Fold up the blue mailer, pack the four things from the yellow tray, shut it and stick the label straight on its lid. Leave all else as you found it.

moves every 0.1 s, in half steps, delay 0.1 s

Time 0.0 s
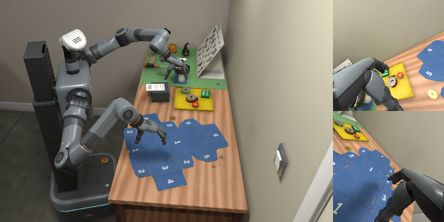C537 R487733507500600500598500522096t517487622i529606624m506607625r482607621e398744482 L519715618500600499403500477096t517513622i529394623m506393625r482393621e441686680

hold
R500496500 L500496500
R500488500e500488500 L500488500e500488500
R500476500e500476500 L500476500e500476500
R499466501e500466500 L499466501e500466500
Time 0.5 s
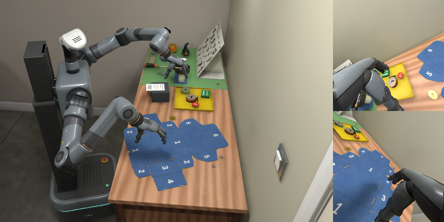C537 R487730507500600500598500522096t517487622i529606624m506607625r482607621e399741482 L519712618500600499403500477096t517513622i529394623m506393625r482393621e441683680

R499456501e503460500 L499456501e499460499
R500450500e504454499 L500450500e500456497
R500452500e503454500 L499452499e500456497
R500456500e500458500 L500458500e500458500
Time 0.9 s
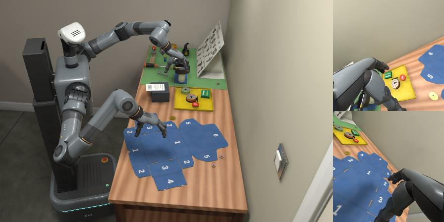C537 R487721507500600500598500522096t517487622i529606624m506607625r482607621e399734482 L519703618500600499403500477096t517513622i529394623m506393625r482393621e441676680

R500458500e500460500 L500460500e500458500
R500460500e500460500 L500460500e500460500
R500464500e497462500 L500462500e500462500
R500462500e500462500 L500462500e500462500
